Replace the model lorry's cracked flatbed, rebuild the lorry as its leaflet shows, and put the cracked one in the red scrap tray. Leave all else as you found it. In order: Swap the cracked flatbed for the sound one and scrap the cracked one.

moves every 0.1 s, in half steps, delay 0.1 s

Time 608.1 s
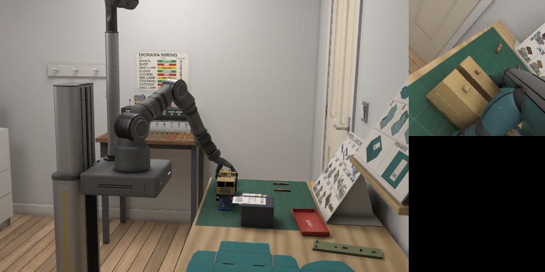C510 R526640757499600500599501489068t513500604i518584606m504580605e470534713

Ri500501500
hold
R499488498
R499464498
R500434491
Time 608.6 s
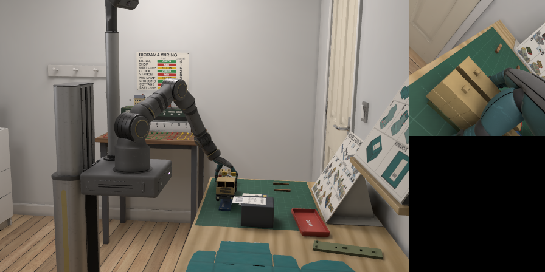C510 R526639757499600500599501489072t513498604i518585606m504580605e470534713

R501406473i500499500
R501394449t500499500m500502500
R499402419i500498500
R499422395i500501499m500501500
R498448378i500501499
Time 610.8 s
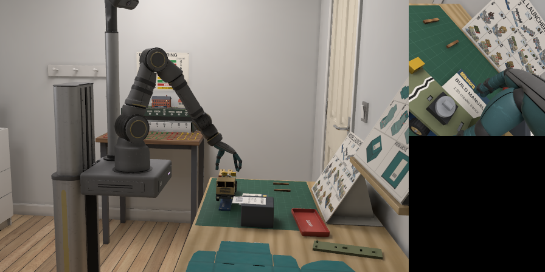C510 R525612701500600500599500489070t513497604i517578607m504582605e453504680

R502568499i500501499
R502562499i500502499
R502548499500500500500t500503500i500509498m500499500
R501528497t500508500i501504498m500493500
R499514498t500513500i501498498m500488500
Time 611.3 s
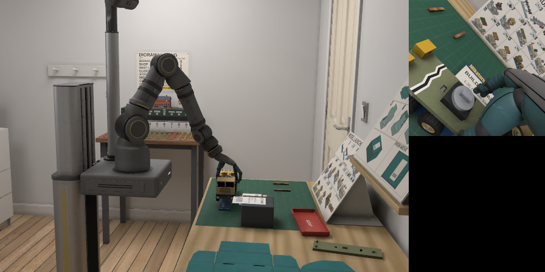C510 R525625701500600500599500488069t513499604i517580607m504581605e462509686

Rt500512500i500493499m500488500
Rt500499500i500492499m500488500
R501500497i500490499m500501499
Rt500502500i500501500m500500499
Rt500512500i500500501m500499499
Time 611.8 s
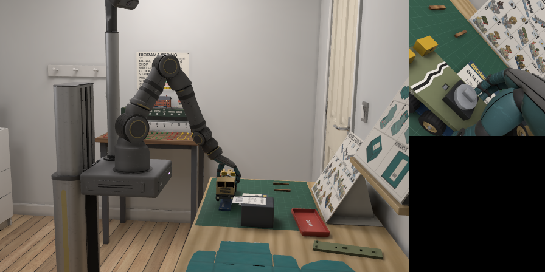C510 R525626701500600500599500488058t513502604i518571605m503573605e464510686

Rt501519499i500496500m500495499
Rt501520499i499490500m500493500
Rt501518499
Rm500492499
hold
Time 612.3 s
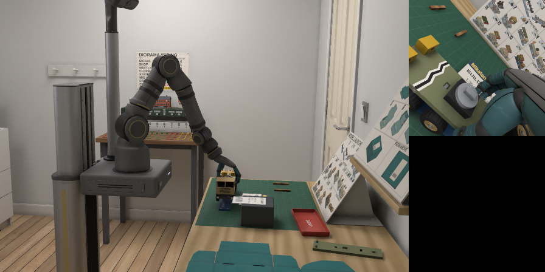C510 R525626701500600500599500488055t513506604i517573606m503573605e464510686

hold
R502486499
R506472504
R523468522
R543476546
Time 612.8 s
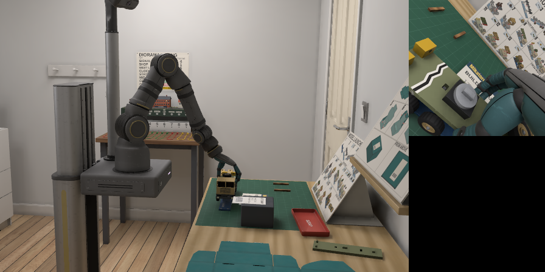C510 R525623702500600500599500488055t512505605i517573606m503573605e462510686

R567492571
R581502586
R587512595
R589520596
R587534595
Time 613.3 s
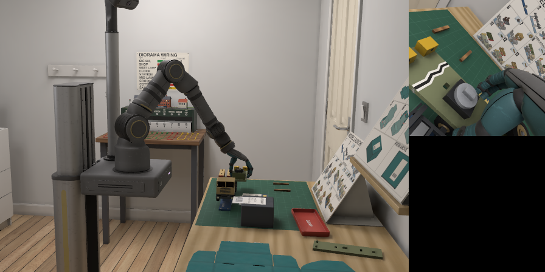C510 R540623718499600500599501488055t513505605i517573606m503573605e468515692

R583548587
R564566568
R544576544
R521568521
R510548507
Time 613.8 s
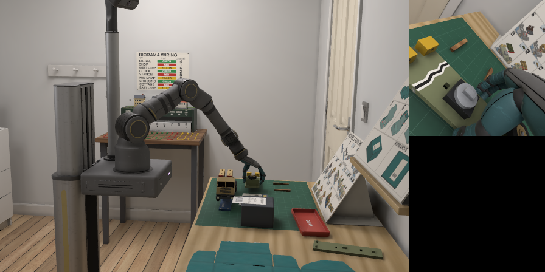C510 R555635734499600500599501488055t513505605i517573606m503573605e481533700

R502524499
R501510497t500518498i500491499
hold
hold
hold
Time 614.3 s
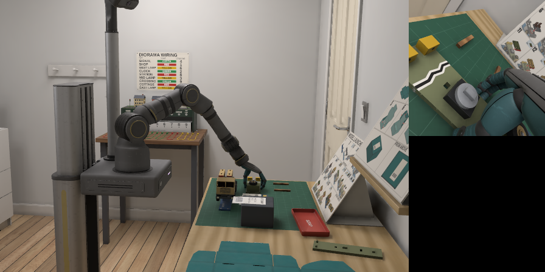C510 R555640734500600500599500488055t513505604i517573605m503573605e483538702

Rt499514499i500493500m500495500
R499500498t500505500i500498500m500498500
Rt500499500i500501500m500501500
Rt500499500i500501500m500501500
Rt500499500i500502500m500502500
Rt500498500i500503500m500503500
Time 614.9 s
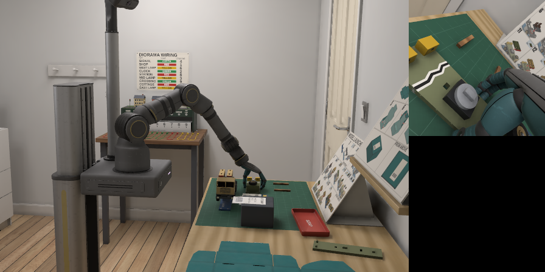C510 R555640735500600500599500488058t513503604i517574605m503573605e483538703

Rt500495500i500506500m500507500
Rt500495500i500507500m501509500
Rt500497500i500504500m501508500
Rm501506501
hold
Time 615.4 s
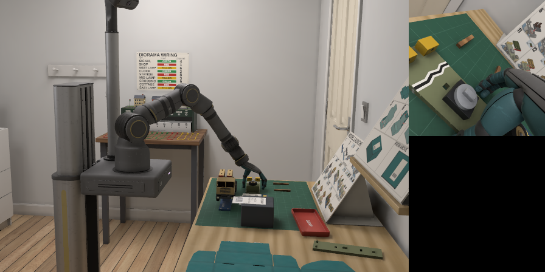C510 R555640734500600500599500488071t513498604i517581605m503582605e483538702

R501496497
R500482496m500501500
R500462491500504500500t500499500
R502450475500514500500m500498500
R503448457500528500500
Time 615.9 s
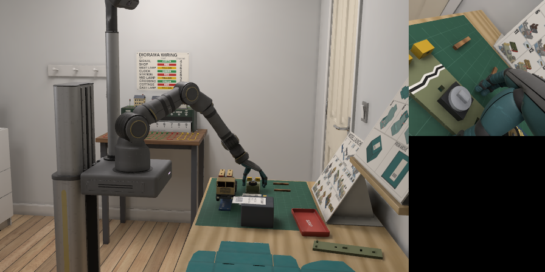C510 R555636734500600500599500487073t513497604i517581605m504584605e482536702

R504456441501538502500m500498500
R505460434500544500500
R506464430500546500500
R505464428500548500500
R504466426500548500500
